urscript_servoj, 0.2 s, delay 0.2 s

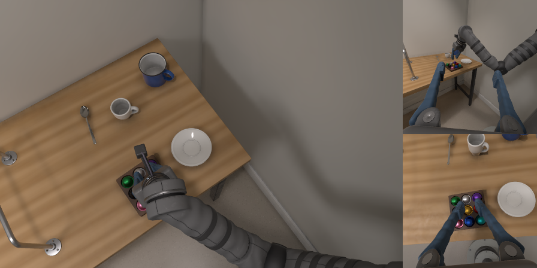R joints 30 -7 0 101 23 -125 -117, 638 -262 94, 47 -24 -85, -46 -89 0, 27. L joints -12 63 -10 135 -58 35 -89, 374 121 228, 31 -95 -7, -95 -31 -8, 124. Camera 423 -140 915, 15 -33 -93, -90 -44 1
servoj([0.5165, -0.1198, 0.0027, 1.7565, 0.3965, -2.1851, -2.0356]) # right
rq_move(199) # right
servoj([-0.2077, 1.0942, -0.1675, 2.3498, -1.0173, 0.6069, -1.5467]) # left
rq_move(0) # left

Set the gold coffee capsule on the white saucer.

servoj([0.5164, -0.1222, -0.0226, 1.6997, 0.3859, -2.1450, -2.0206]) # right
servoj([-0.2081, 1.0935, -0.1669, 2.3492, -1.0168, 0.6082, -1.5479]) # left
